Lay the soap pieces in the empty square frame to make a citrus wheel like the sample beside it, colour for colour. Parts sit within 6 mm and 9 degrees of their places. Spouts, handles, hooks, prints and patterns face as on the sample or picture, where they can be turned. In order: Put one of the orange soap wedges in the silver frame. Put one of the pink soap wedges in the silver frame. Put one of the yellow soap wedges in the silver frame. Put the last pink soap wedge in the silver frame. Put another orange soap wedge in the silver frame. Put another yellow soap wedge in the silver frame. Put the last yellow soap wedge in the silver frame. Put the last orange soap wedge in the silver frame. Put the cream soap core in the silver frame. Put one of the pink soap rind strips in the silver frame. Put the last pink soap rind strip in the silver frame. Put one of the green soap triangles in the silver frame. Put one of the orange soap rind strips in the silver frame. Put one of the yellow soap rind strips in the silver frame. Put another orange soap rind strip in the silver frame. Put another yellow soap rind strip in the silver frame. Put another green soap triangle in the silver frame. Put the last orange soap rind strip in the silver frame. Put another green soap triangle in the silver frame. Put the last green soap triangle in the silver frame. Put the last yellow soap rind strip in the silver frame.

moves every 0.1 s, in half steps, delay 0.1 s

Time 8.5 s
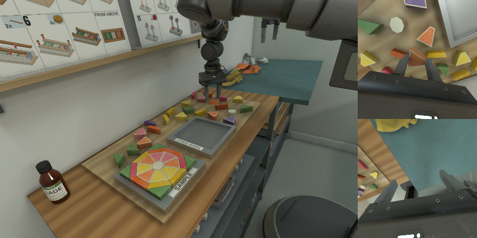C528 R625543529500600500578500562110e685462517 L533590449500600500401500489044e516492399

L474500410500576500500
L474500410498576501500
L473500408498576501500e474508410
L474498410500576500500
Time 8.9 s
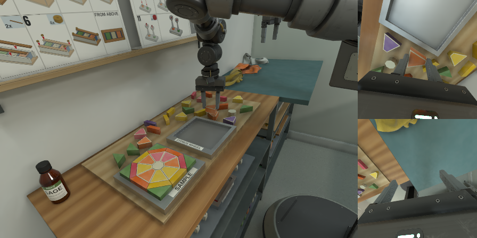C528 R625543529500600500578500562110e685462517 L528590429500600500409500543044e510490382

L473498408500576500500
L474498410498574501500e484518400
L474500410498576501500e489524396
L475502416498572501500
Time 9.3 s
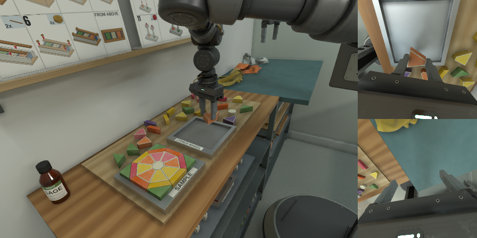C528 R625543529500600500578500562110e685462517 L523590412500600501440500580044e506493361

L476502423500566500500
L483504441500548500500
L490506463500532500500
L495508482498518501500
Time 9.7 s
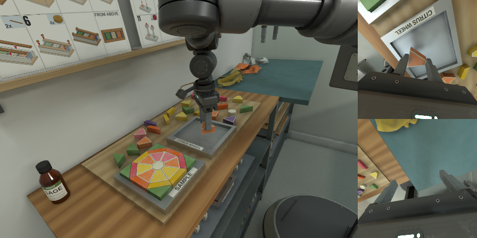C528 R625543529500600500578500562110e685463517 L518591396500600501484499599044e506497342

L497510495
L500508500
hold
hold
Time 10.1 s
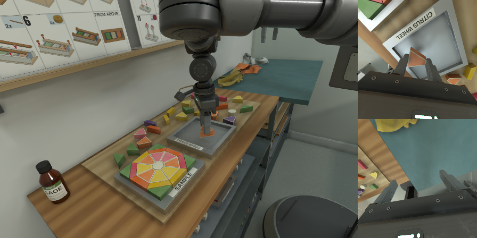C528 R625543530500600500578500562110e685462517 L517593394500600500489500599044e506499340

hold
L500510500
L499518503501498502500
L499522503
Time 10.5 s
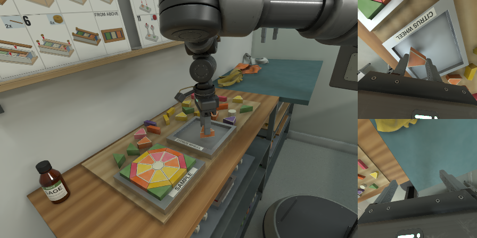C528 R625543529500600500578500562110e685462517 L517594394500600500489500599044e506499340

L498520501
L499518498
L500516500
L501514502
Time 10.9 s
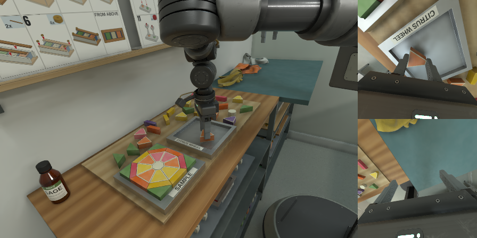C528 R625543529500600500578500562110e685462517 L517598394499600500488500599044e506501341

L502512499e498516496
hold
hold
hold
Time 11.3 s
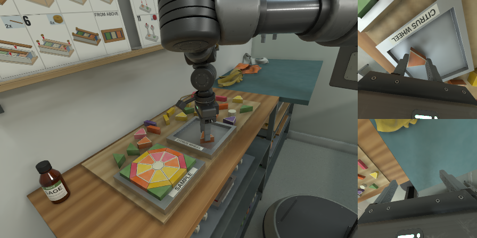C528 R625543530500600500578500562110e685462517 L517600395499600500488500599045e505504342

L500500500
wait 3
L500500500500500500510
L500500500500500500504
hold
hold
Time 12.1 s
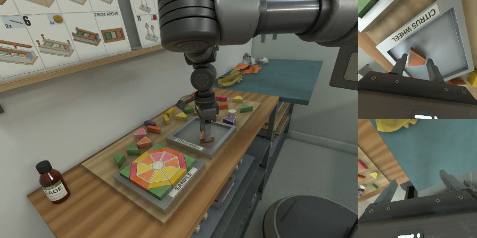C528 R625543529500600500578500562110e685462517 L517600394499600500488500599054e505504342

L500498500
L500486500
L501472502
L504468521501504502500
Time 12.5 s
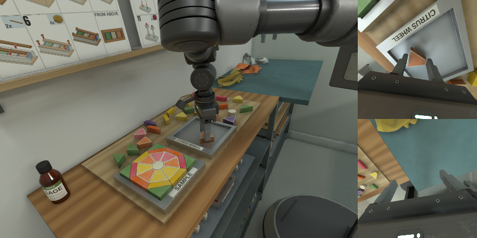C528 R625543529500600500578500562110e685462517 L517599395499600500488500599048e505503341

L507472548499508503504
L510482580500512504500
L511492604500516504500
L513500613500516504500e505482619
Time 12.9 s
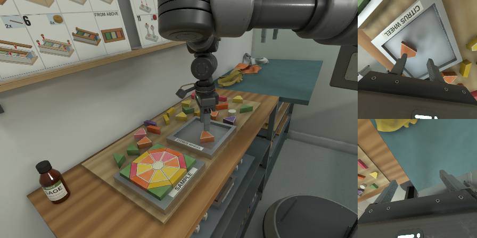C528 R625543529500600500578500562110e685462517 L518593401498600501492499600053e505499351

L514500614501516506500
L513498613501518506500
L512498611501518506500
L512500611501518506500
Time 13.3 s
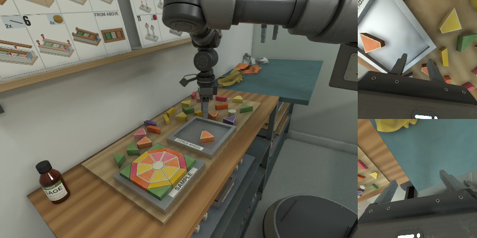C528 R625543530500600500578500562110e685462517 L520593428494600501506499600052e507497376

L513500613503518505500
L512500615503518505500
L512500611501516506500
L513498613502516508500e556498595
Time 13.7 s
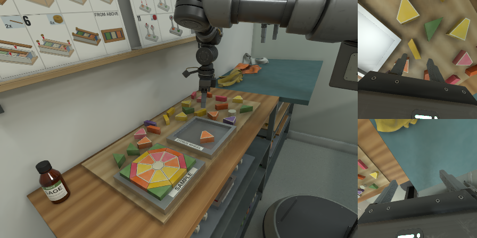C528 R625543530500600500578500562110e685462517 L523593452490599503519499598052e514497397

L513498613504518507500
L512502606501516506500
L510508598501514506500
L506510578503512505500
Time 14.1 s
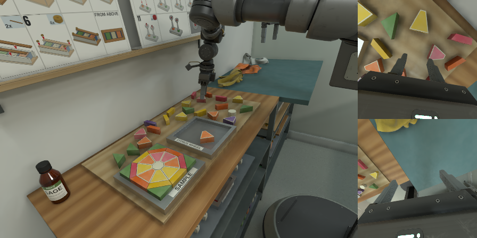C528 R625543529500600500578500562110e685462517 L525593475486599505530500595052e527499417

L503510555502510504500
L500508527
L500506509
hold
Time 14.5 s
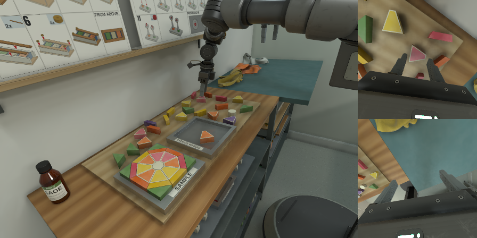C528 R625543530500600500578500562110e685462517 L527595488484599506537500593052e536502427

hold
hold
hold
L499516498
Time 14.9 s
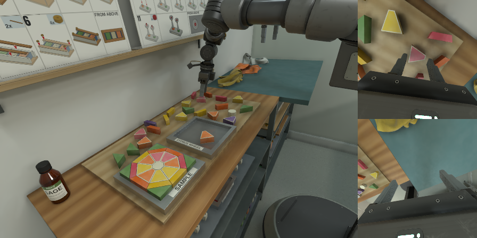C528 R625543529500600500578500562110e685462517 L526596488484599506537500593052e536502427

L501530497
L501530497
L500518500
L500508500
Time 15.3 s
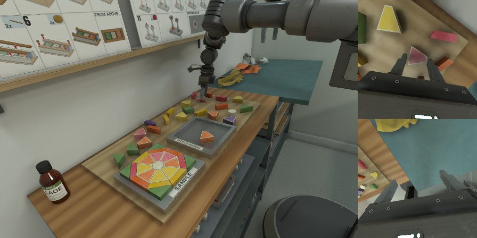C528 R625543529500600500578500562110e685462517 L527600487484599506537500593052e536506428

L500504500
hold
L500500500500500500489
hold
hold
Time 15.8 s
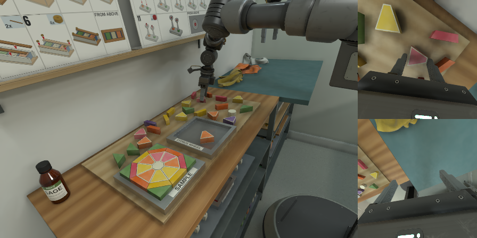C528 R625543529500600500578500562110e685462517 L527602488484598506537500593052e536507428

hold
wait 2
L499490498
L499476498
L500460500
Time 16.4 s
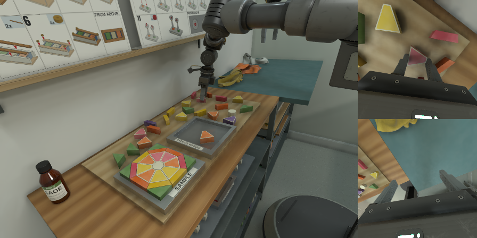C528 R625543530500600500578500562110e685462517 L527602488484599506537500593045e536506428

L502452495500498500500
L501454477500482500500
L499468451500464500500
L498482427500446500500e460484458
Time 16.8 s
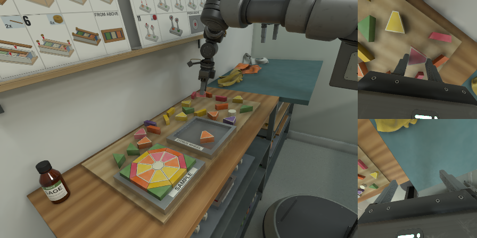C528 R625543530500600500578500562110e685462517 L527592486483598506532500595045e534500425

L498494409500434500500e460480453
L497498403499428498500e464474453
L498500400499428498500e466476452
L499500399497428499500e464482449
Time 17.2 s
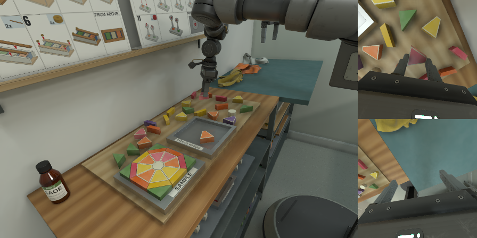C528 R625543529500600500578500562110e685462517 L526590471482598500495499600045e526496416

L500502401497428499500e466486448
L499500402499426498500e470480446
L499500402500428500500
L499500402500428500500
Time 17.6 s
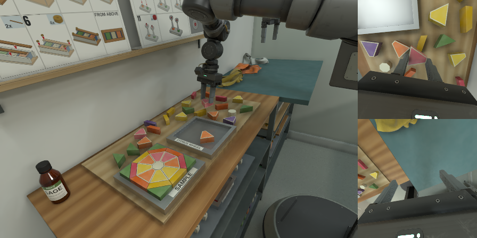C528 R625543530500600500578500562110e685462517 L526590447486599490440500580045e519492404

L499500402499428498500e464504426
L499500402499428498500e469492424
L499500402499428498500e475488421
L499500406497430499500
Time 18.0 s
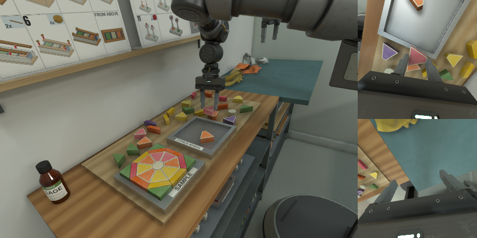C528 R625543529500600500578500562110e685462517 L526590427493599485408500539045e512491389

L500500417497438499500
L498504436500454500500
L498508458500470500500
L501510479500484500500
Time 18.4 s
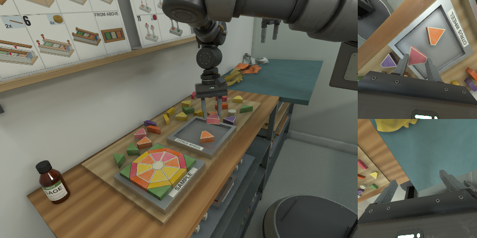C528 R625543529500600500578500562110e685462517 L526590411500598483400500499045e507492372

L501508493
L500506500
hold
L500502500
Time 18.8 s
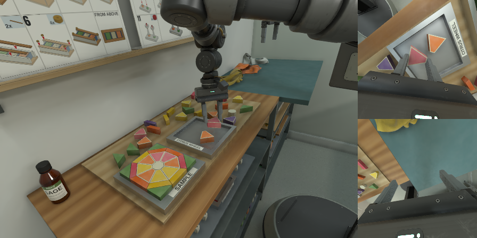C528 R625543530500600500578500562110e685462517 L526592407502599483401500489045e506494369

hold
hold
hold
L502494504497500499500
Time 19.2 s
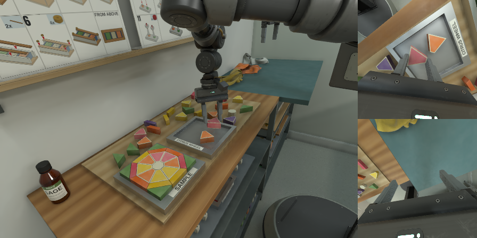C528 R625543529500600500578500562110e685462517 L526593407502599483401500489045e506494369

L502492504
L502496504
L502504499
L502506499
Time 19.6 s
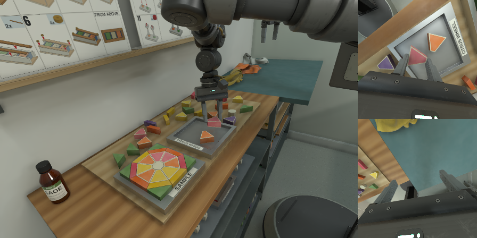C528 R625543530500600500578500562110e685462517 L526592407502598482401500489045e507494370

hold
hold
L500500500
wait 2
L499506498
L501514497
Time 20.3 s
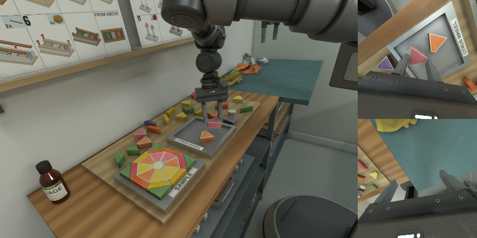C528 R625543529500600500578500562110e685462517 L526593407502598482401500489045e507494371

L502518499
L500518500
L500518500
L500516500
